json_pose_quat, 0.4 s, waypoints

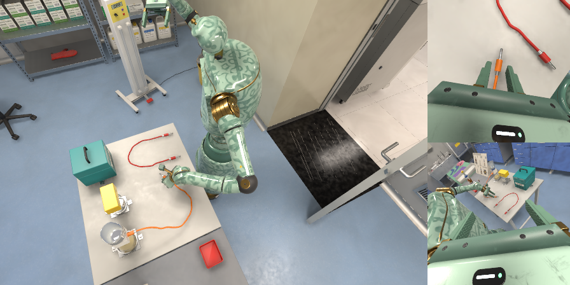R 355 -257 516, 23 86 -45, 92 -34 -18, 110. L 369 350 37, 44 -39 -81, -67 -74 0, 32. Base. Camera 232 876 1162, -10 -53 -84, -99 13 4
{"right": {"position": [0.355, -0.257, 0.516], "rotation": [0.359, -0.726, -0.448, -0.379], "gripper": 0.110}, "left": {"position": [0.369, 0.350, 0.037], "rotation": [0.110, 0.887, -0.344, 0.290], "gripper": 0.032}, "base": [0.000, 0.000, 0.000]}

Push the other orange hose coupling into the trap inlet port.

{"right": {"position": [0.355, -0.257, 0.517]}, "left": {"position": [0.372, 0.346, 0.018], "rotation": [0.109, 0.887, -0.343, 0.291], "gripper": 0.028}}
